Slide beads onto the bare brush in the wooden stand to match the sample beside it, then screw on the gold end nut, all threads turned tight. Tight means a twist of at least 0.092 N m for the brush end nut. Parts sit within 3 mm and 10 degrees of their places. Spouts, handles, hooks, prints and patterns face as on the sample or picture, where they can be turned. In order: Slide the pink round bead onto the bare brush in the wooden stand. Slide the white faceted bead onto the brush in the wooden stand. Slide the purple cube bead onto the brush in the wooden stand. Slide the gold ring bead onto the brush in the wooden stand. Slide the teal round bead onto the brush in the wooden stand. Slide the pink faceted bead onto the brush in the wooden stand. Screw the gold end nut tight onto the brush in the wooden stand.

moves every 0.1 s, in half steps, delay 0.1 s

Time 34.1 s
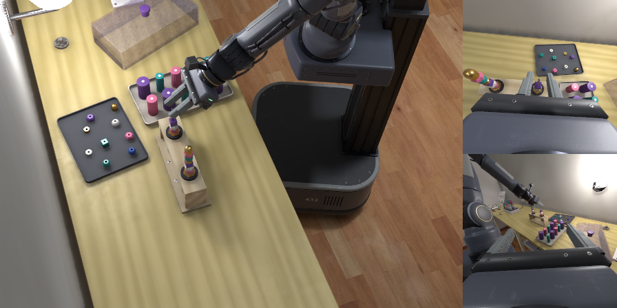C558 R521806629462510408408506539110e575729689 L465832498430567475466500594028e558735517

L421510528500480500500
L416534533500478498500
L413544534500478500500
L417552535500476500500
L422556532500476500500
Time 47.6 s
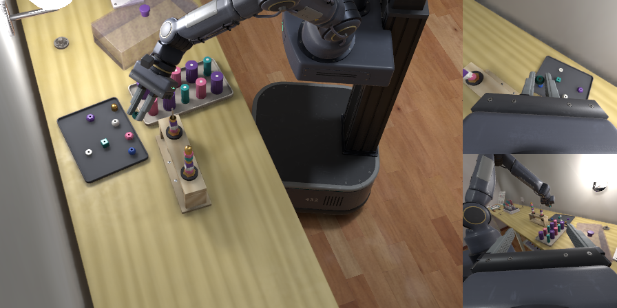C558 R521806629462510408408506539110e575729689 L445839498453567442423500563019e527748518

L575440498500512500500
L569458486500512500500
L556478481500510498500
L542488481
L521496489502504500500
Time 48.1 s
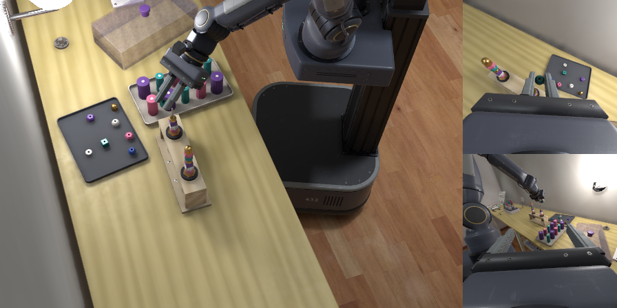C558 R521806629462510408408506539110e575729689 L463827496448567447429500571019e550735522

L510498494
L505500497500500500500
hold
hold
hold
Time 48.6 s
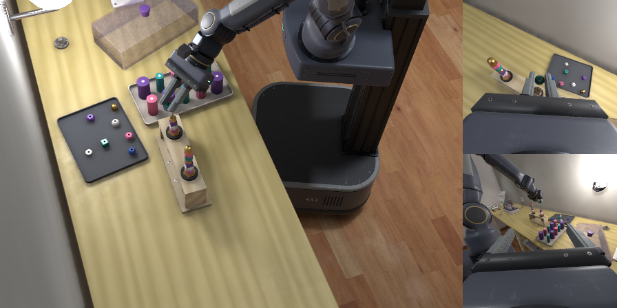C558 R521806629462510408408506539110e575729689 L464827495447567448430500571019e553734522

hold
L505498505
L510500509
L510502511
L510504511
L507506506
L505506503
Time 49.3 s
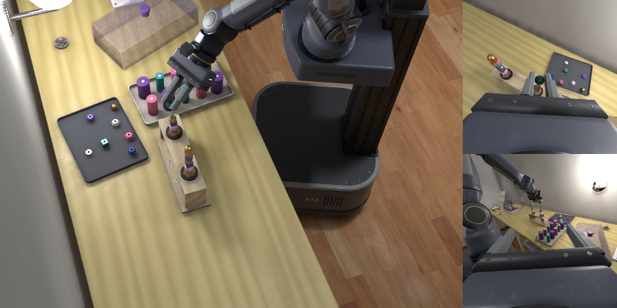C558 R521806629462510408408506539110e575729689 L466827496447567448430500571019e553733523

L504510501
L502512500
L502512499
L502514500
L502522500
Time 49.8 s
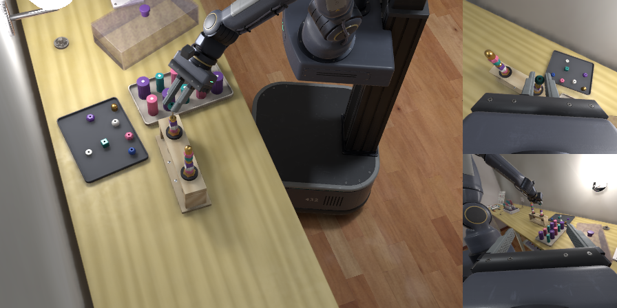C558 R521806629462510408408506539110e575729689 L466830497447567448430500571019e551734522

L502528500
L502530500
L502530500
L502520500
L502510500500500500511
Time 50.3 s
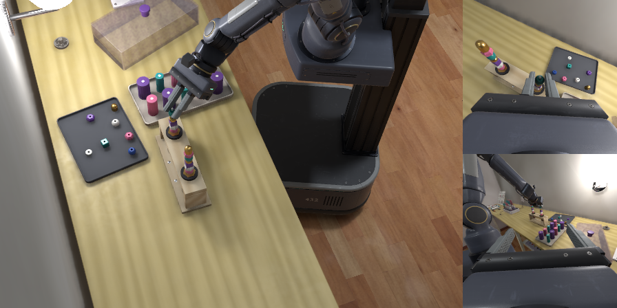C558 R521806629462510408408506539110e575729689 L466838497447567448430500571019e546737519

L502502500
L502500500
hold
hold
hold
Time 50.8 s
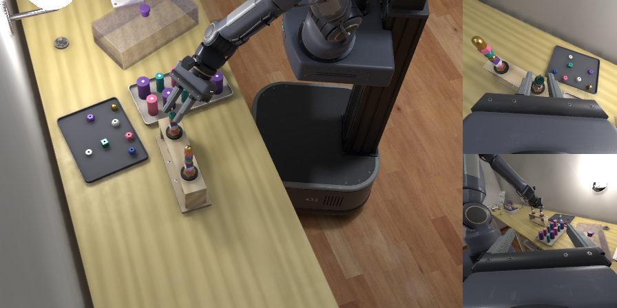C558 R521806629462510408408506539110e575729689 L466839497447567448430500571030e545738518

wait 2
L510492509
L520486519
L527482533500502500500
L522482543501504496500
L492492541504510491500
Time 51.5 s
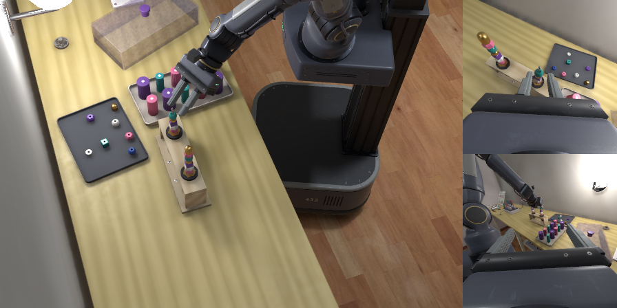C558 R521806629462510408408506539110e575729689 L470837502447567449431500572030e548736520

L458508537507518487500
L428524534511522482500
L412534532512526478500e437534480
L413540526512528478500
L426548517512528478500
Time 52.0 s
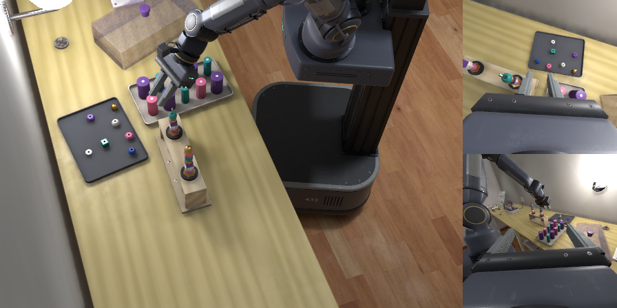C558 R521806629461510408408506539110e575729689 L454842511450579465445503584030e540739519

L439558506513530479500
L450568496513530479500
L465572485511528480500
L478572480509526482500
L490558481508520485500
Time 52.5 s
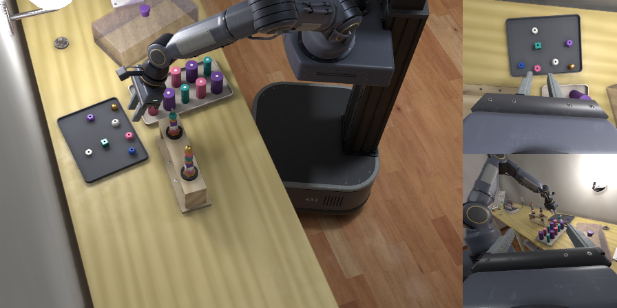C558 R521806629461510408408506539110e575729689 L440860511461591486469502595030e525756509

L498544485507514489500
L500522492
L501508496500504500500
hold
L502498500500500500500
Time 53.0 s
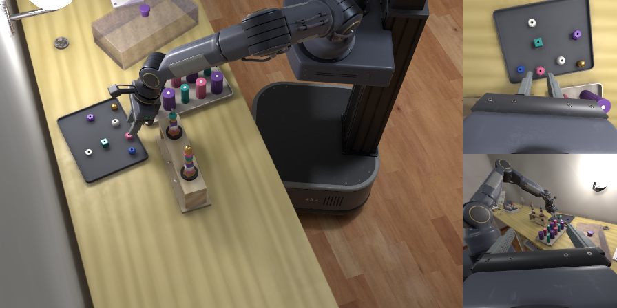C558 R521806628462510408408506539110e575729689 L439868508466594493478500598030e521767503

hold
hold
L498510501
L492522500
L487534501
L485540501498500500500
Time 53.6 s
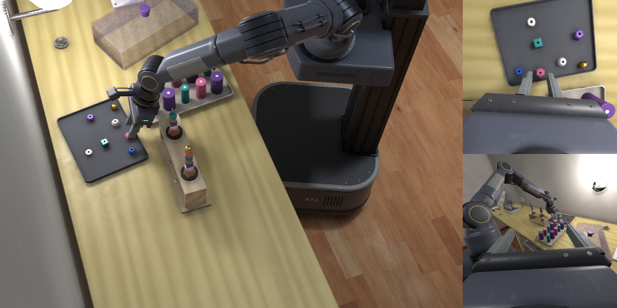C558 R521806628462510408408506539110e575729689 L437871508466594493478500598030e520769502

L488534499
L494522499
L498510500
hold
hold
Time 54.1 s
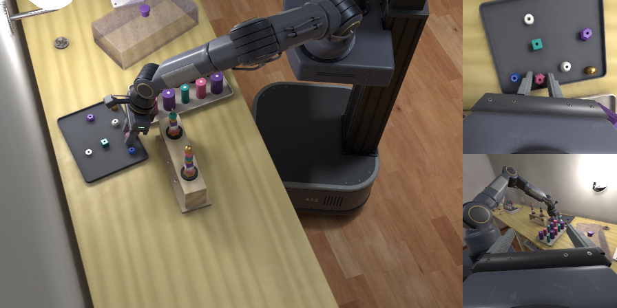C558 R521806628462510408408506539110e575729689 L435878507467594492478500598030e516775503

L502498500500500500486
hold
hold
hold
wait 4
L501486502
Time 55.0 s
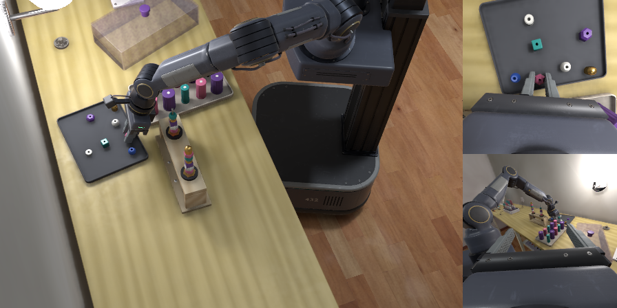C558 R521806628462510408408506539110e575729689 L435878507467594492478500598020e515775503

L502472500
L506450499500496500500
L515432498500490500500
L526416496500482500500
L534408494500476500500
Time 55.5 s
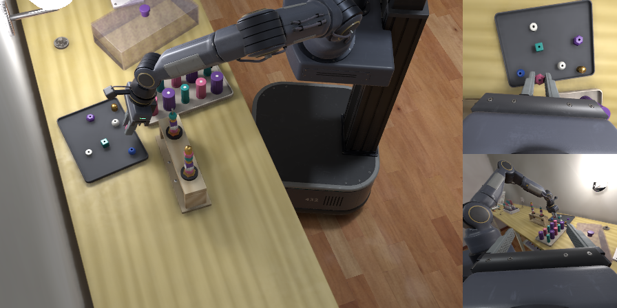C558 R521806628462510408408506539110e575729689 L437867507467594490473500596020e519769503

L537406493500472500500
L539406491500472500500
L544410490502470500500
L552414490502470500500
L563422489500468498500
